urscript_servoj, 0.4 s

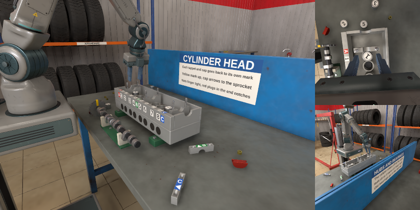R joints 38 25 41 119 1 41 -91, 483 37 984, 1 29 -96, 100 0 1, 43. Torso joints 544. Base. Camera 84 -740 1156, 53 78 -34, 82 -57 -1
servoj([0.6626, 0.4400, 0.7183, 2.0805, 0.0189, 0.7130, -1.5825])
rq_move(156)
set_torso([0.544])
set_base([0.000, 0.000, 0.0000])

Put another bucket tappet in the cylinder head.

servoj([0.3269, 0.4695, 0.6235, 1.9943, -0.1247, 0.7087, -1.2441])
set_base([0.000, 0.000, 0.0003])
